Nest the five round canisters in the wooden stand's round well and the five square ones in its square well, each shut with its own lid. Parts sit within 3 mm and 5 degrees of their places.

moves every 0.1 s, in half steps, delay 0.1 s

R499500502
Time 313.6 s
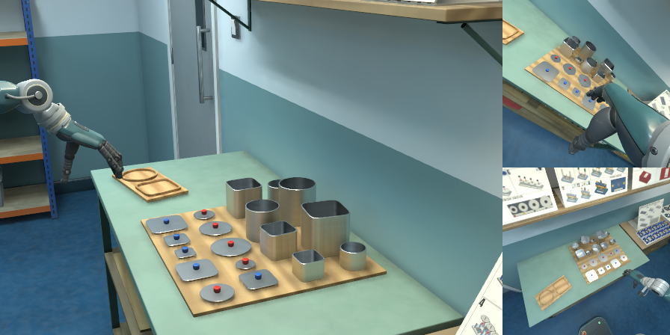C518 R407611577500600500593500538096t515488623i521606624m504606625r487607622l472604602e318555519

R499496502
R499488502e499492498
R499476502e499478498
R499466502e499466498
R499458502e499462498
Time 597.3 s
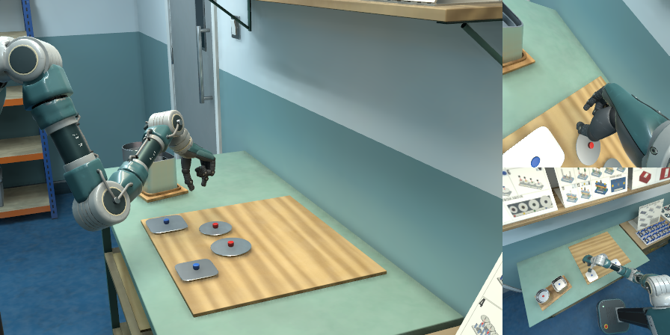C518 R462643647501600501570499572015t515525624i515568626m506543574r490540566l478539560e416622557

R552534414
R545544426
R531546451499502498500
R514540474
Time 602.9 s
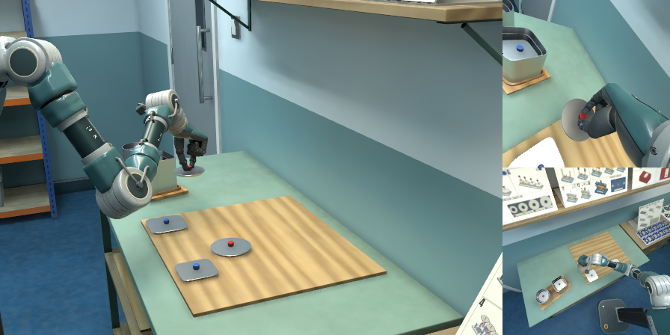C518 R452632662500600500556500583004t515532624i516557626m506545563r490543556l478542551e427618567

R439494590502488499500
R439494590502488499500
R439494590502488499500
R439494590500488500500
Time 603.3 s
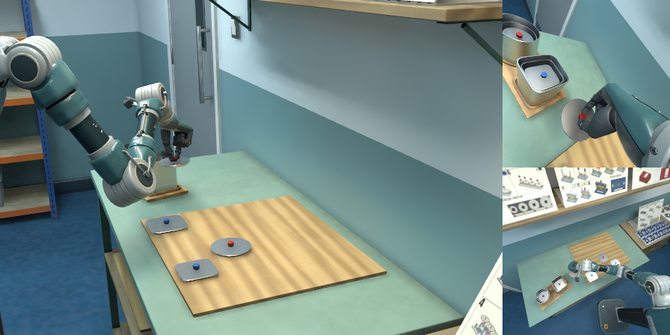C518 R440631682500600500549500587004t515532624i516557626m506545563r490543556l478542551e426618586

R440494588501488502500
R440492588502488501500
R438492588502488499500
R439494590502488499500
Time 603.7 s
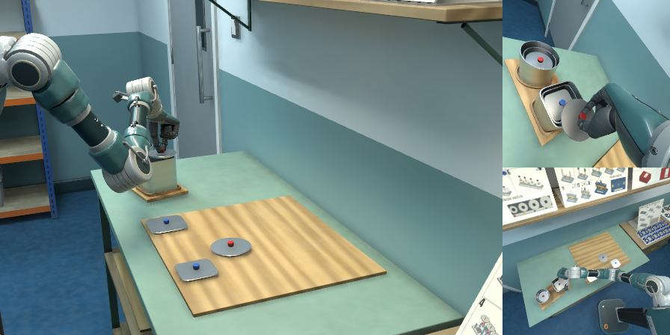C518 R427631702500600499541501591004t515532624i516558626m506545563r490543556l478542551e421616604

R439494590502490499500
R440494588502490499500
R440494588502490499500
R442498585502492501500
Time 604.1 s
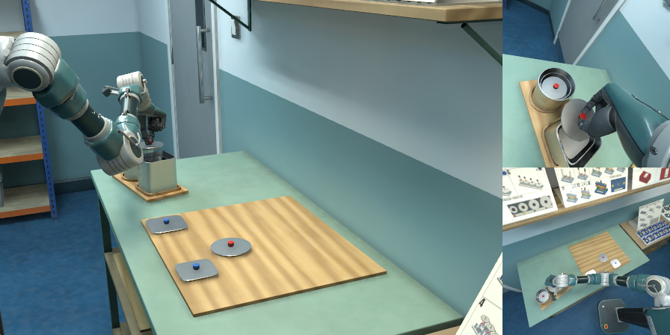C518 R415630722500600499534500594004t515532624i516558626m506545563r490543556l478542551e413610621

R444502579502494501500
R456508561502496499500
R471512539502496499500
R484512519
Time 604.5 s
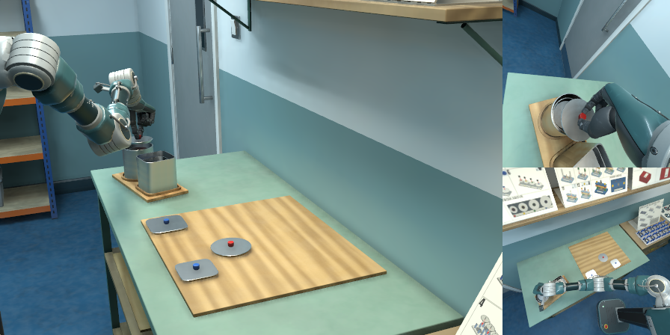C518 R404631739500600500529500596004t515532624i516558626m506545563r490543556l478542551e404601635

R493508506
hold
hold
hold
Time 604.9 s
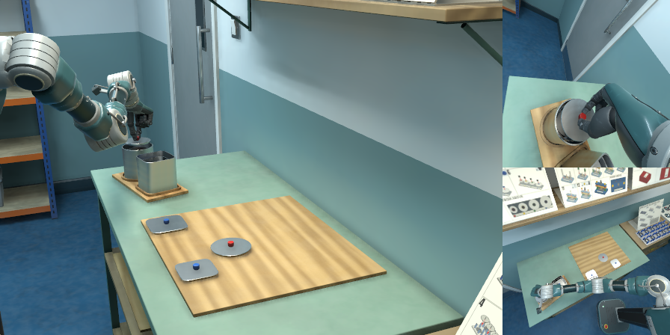C518 R402633742500600500528500596004t515532624i516558626m506545563r490543556l478542551e402600637

hold
hold
R499498496
R498498494
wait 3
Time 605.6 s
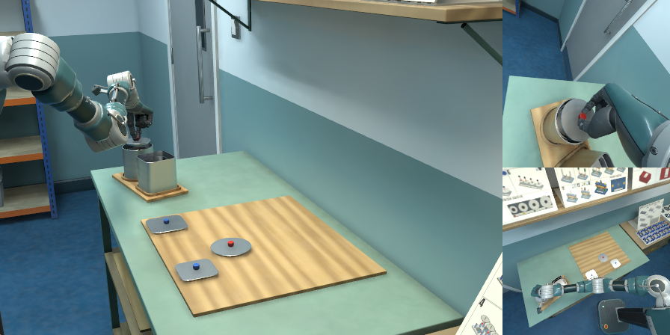C518 R402633741500600500528500596004t515532624i516558626m506545563r490543556l478542551e402601636

R498506499
R499516498
R499520498
R498520499501502502500
R497518497
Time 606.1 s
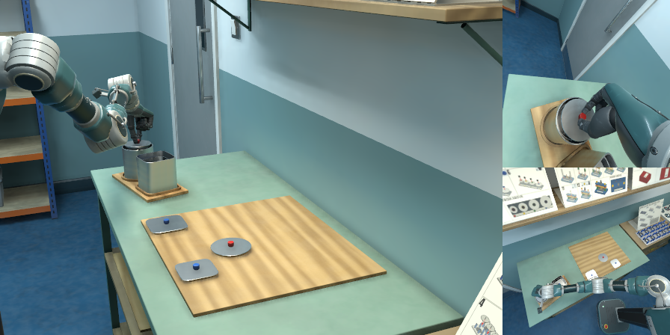C518 R402636742500600500528500596004t515532624i516558626m506545563r490543556l478542551e402601636

R497518497
R499514498
R498510499
R498506499
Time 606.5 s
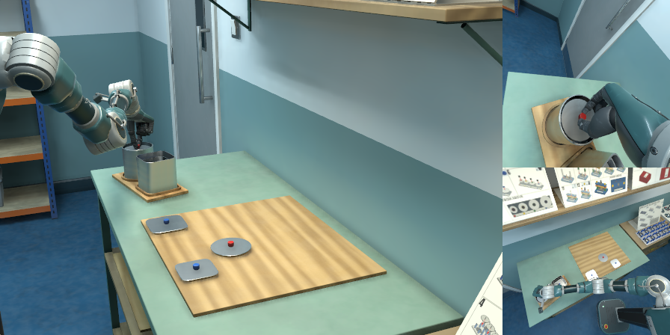C518 R402640742499600500529500596004t515532624i516558626m506545563r490543556l478542551e401602636

R497506497
hold
R499502496
hold
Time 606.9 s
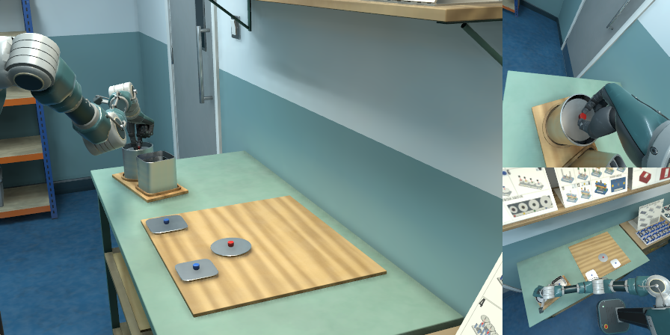C518 R402641742499600501529500596004t515532624i516558626m506545563r490543556l478542551e401602635

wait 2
R498500499t501507498i501494498
R498498499t500500501i500499500
Rt500499500i500501500
R497496497t500499500i500502500
R497490497t500498499i500502499
R499482496t500497500i499503500
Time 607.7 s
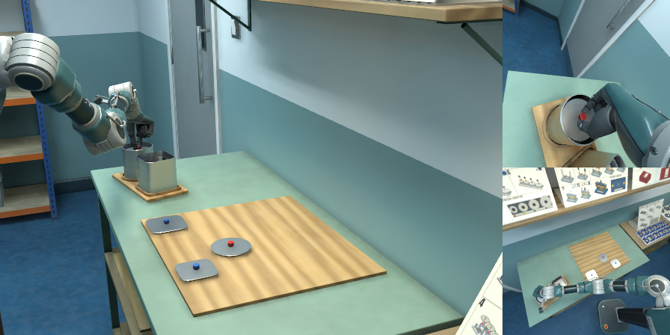C518 R402641742499600500529500596007t515530624i516560626m506545563r490543556l478542551e401602635

R499476498t500493500i499509500m500499504r500498504l500499501
R498478499t500495500l500498505
R498486499t500498500m500499508r500498507l500499504
R498492499m500500505l500499503
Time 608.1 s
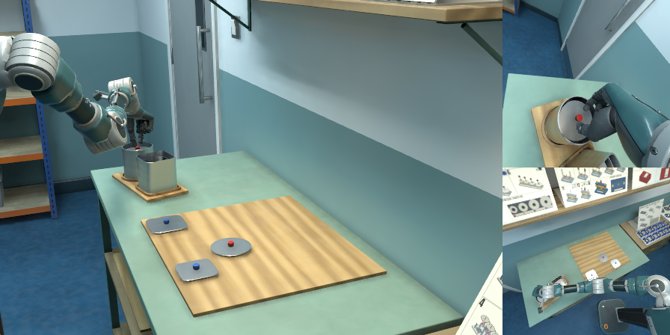C518 R402637742499600500529500596016t515525624i515568626m506544566r490541559l478540554e401601636

Rm500501504l500500502
Rm500500502r500500502
Ri500499500m500500502r500500502l501500502
Rm500500502r500500502
R498498494m500500502r500500502l501500502
R502488483m500500502
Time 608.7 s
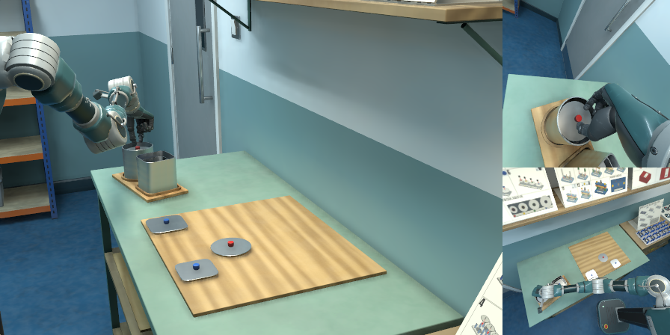C518 R402637742499600500529500596016t515525624i515569626m507544572r490541565l479540558e401601636

R510480468
R520480441499504498500l500499501
R530488418499506498500
R535494402500506500500
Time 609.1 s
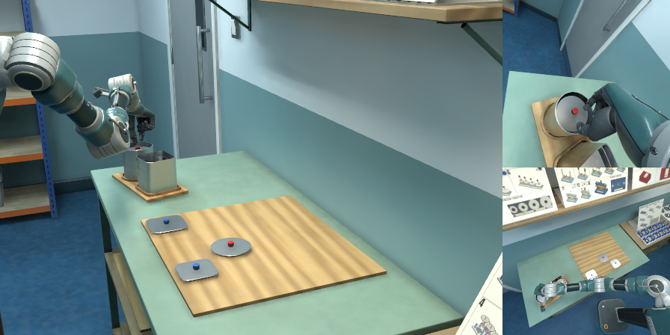C518 R404634735499600501530500595016t515525624i515568626m507544574r490541566l479539559e405605631

R538500397500506500500e545538420
R538504397498506501500
R538506397498508501500
R538506397498508501500
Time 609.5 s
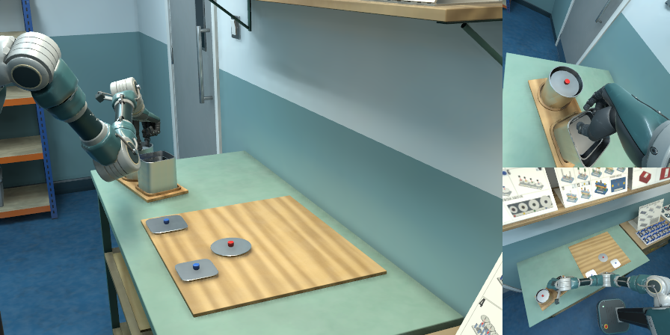C518 R412633714500600501534499594016t515525624i515568626m507544574r490541566l479539560e414614613

R535504396498508501500
R537504395498510499500
R537506395498510499500
R538506397500508500500
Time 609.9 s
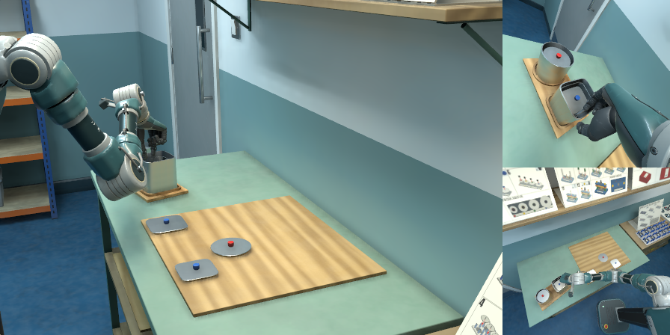C518 R421634692500600501540499592016t515525624i515568626m507544574r490541566l479539560e420619594

R538506397500510500500
R537504395498510501500
R537504395498510499500
R538506397498510499500
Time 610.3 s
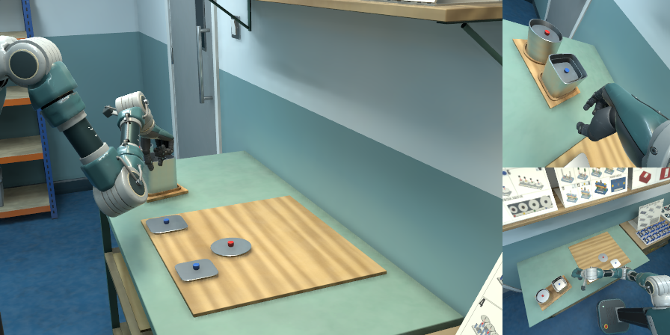C518 R429636670500600501546499589016t515525624i515568626m507544574r490541566l479539560e423620572

R536506398500510500500
R535504396500510500500
R535504396499510498500
R536506398498510499500
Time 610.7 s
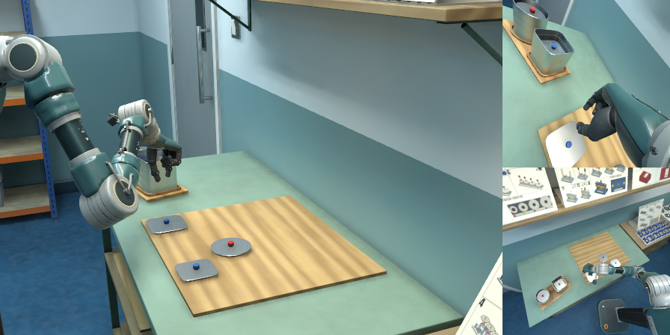C518 R437637648500600501552499585016t515525624i515568626m507544574r490541566l479539560e421617549

R536506398498510499500
R538506397499510498500
R538506397500510500500
R536504400500510500500
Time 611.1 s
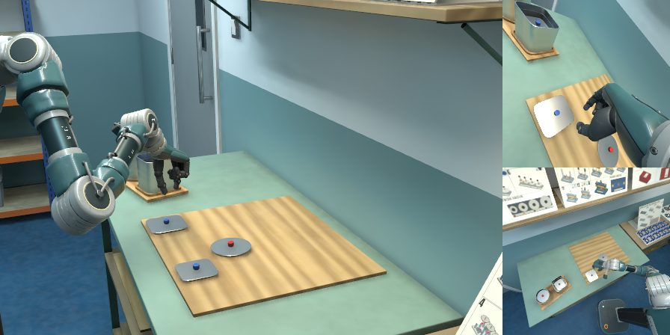C518 R445638626501600500559499581016t515525624i515568626m507544574r490541566l479539560e413609527

R536504400498510499500
R536506400498508499500
R536506398500508500500
R536506398500508500500
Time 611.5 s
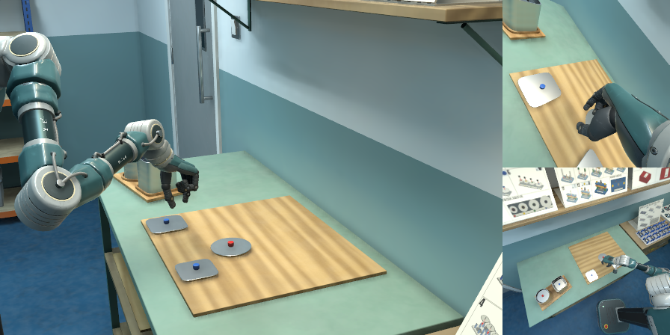C518 R453638604501600500564499577016t515525624i515568626m507544574r490541566l479539560e403598511

R536508400499508498500e452454459
R535516404499508498500e440488483
R532528409500508500500e433520505
R526548423500506500500e444532516
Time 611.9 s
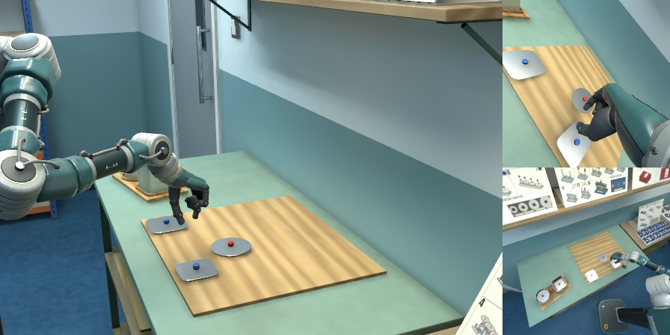C518 R462640582502600500568499573016t515525624i515568626m507544574r490541566l479539560e391589502

R520562441500504500500e469524514
R511558464
R505546486498502499500
R499526498
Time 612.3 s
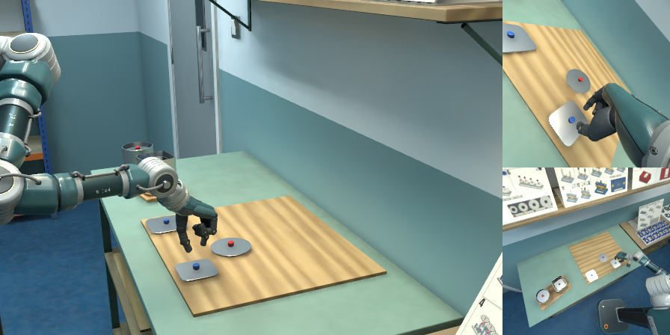C518 R467652568501600501571499571016t515525624i515568626m507544574r490541566l479539560e383594504

R497510503
R497500503500500500500
hold
hold
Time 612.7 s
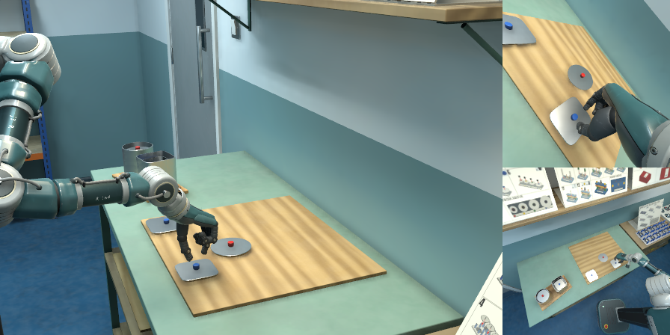C518 R467655568502600500571499570016t515525624i515568626m507544574r490541566l479539560e382595505

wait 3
R499500504
R500500506
hold
hold
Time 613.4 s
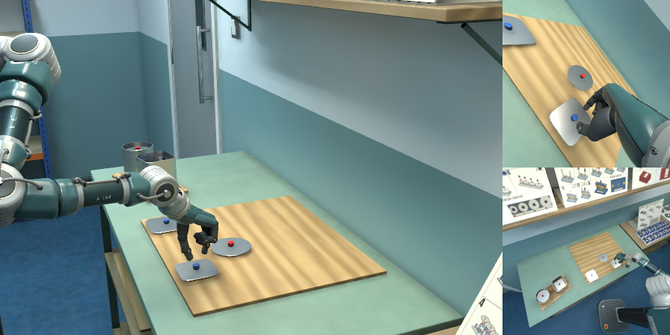C518 R467655569502600500571499570016t515525624i515568626m507544574r490541566l479539560e383595505

R495506503
R493514504500502500500
R495524505501502502500
R495530505
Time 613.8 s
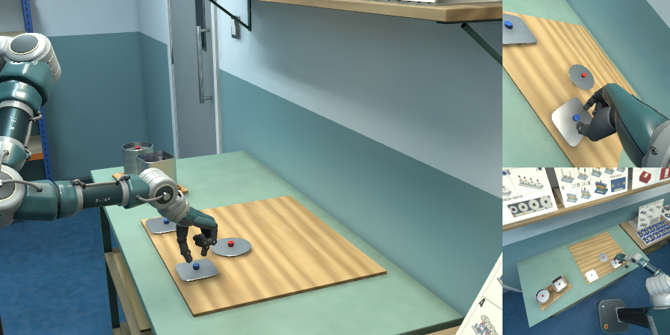C518 R466657569501600500572499570016t515525624i515568626m507544574r490541566l479539560e382596506

R497528503
R496518501e508496498
R496510501e509492494
R499504502
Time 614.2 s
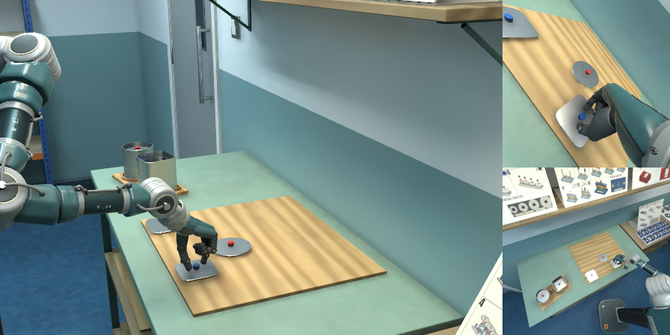C518 R466663569501600500572500570016t515525624i515568626m507544574r490541566l479539560e382597507

hold
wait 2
Rt500505500i500494500
hold
R500500500i500494500
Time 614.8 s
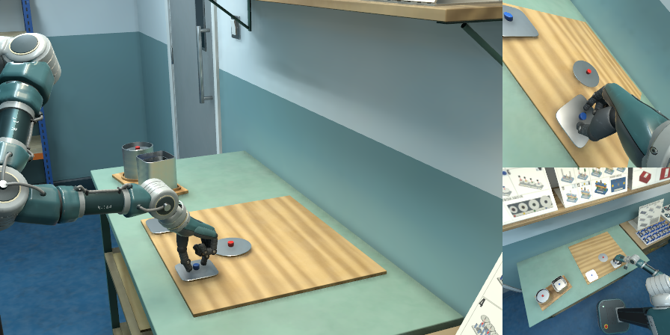C518 R466663569501600500572499570014t515526624i515567626m507544574r490541566l479539560e383597506

Rt500504500i501494500
Ri501494500
Rt500504500i501494500
Rt500501500i500497499
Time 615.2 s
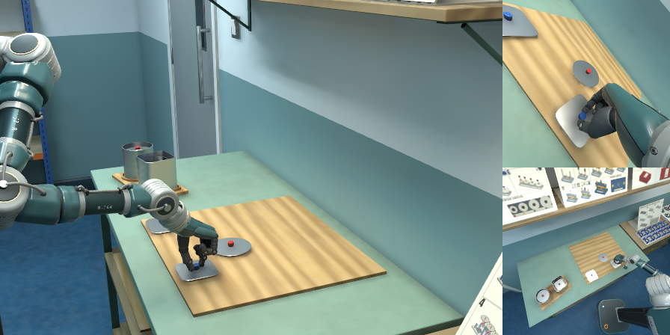C518 R466663569501600500572499570005t515531624i516560626m507544574r490541566l479539560e383597506

Rt501505498i501493497m500500499r500500499l500500499
Rt501510497i502489496m500500497r500500497l501500498
Rt501513496i502487495l501500497
Rm500500497r500500497
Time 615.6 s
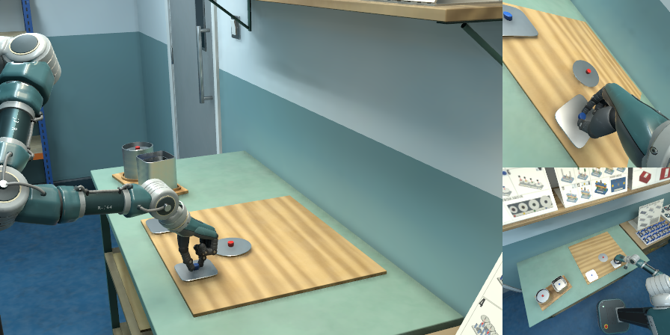C518 R466663569501600500572499570004t515532624i516558625m507544573r490540565l479539559e383597506

Rt501513496i502488496m500500497r500500497l501500497
Rt501509498i501492498m500500497r500500497
Rt501506499i501495499m500500497r500500497l500500498
Rm500500497r500500497l500501498
